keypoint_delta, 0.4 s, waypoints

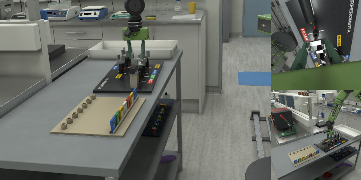R -16 420 1707, 0 100 0, -98 0 18, 47. Base. Camera 546, -2 32 95, 100 6 0

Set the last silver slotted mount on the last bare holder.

R501515498491501502507501499 B500500500
